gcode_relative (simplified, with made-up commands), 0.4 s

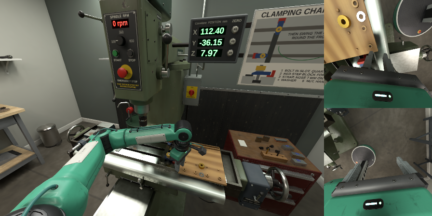R 393 -424 380, 0 0 -100, 0 -100 0, 110. L 530 196 56, 0 1 -100, -99 17 0, 31. Base. Head 32 24. Camera 133 48 552, 77 49 -41, 53 -85 0

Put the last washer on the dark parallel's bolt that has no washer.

T1 G91 G1 X-0.1 Y-0.7 Z-0.2
T2 G91 G1 X35.1 Y-74.8 Z-2.0 A0.0 B-0.1 C-4.1 S30.6
